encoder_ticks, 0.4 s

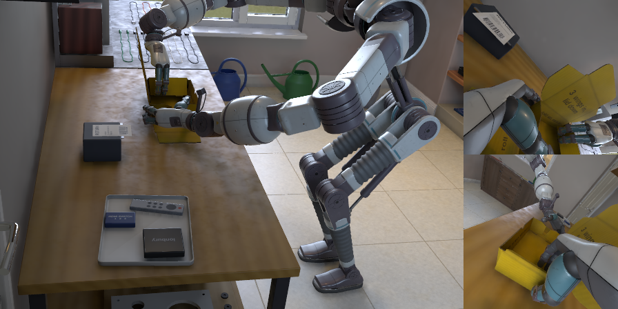R joints 110 49 -88 87 120 -59 -64, 765 -170 804, 0 9 -100, 1 100 9, 44, tips 21 26 153, 30 90 155, 6 90 154. L joints 107 51 -105 100 58 10 116, 770 42 828, -5 -99 -10, -96 1 30, 119, tips 21 14 152, 30 -130 154, 5 -130 154. Torso joints 355. Base. Camera 1027 1817 1633, -24 -85 -48, -97 22 9
3295,2603,1049,3033,3410,1381,1316,44,21,26,153,30,90,155,6,90,154,3262,2630,854,3181,2710,2163,3364,119,21,14,152,30,-130,154,5,-130,154,355,0,0,2048

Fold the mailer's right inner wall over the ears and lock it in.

3294,2603,1049,3032,3410,1381,1315,42,22,27,153,30,89,154,6,90,155,3172,2615,950,3174,2738,2174,3221,119,22,14,152,30,-129,154,6,-130,154,355,0,0,2048
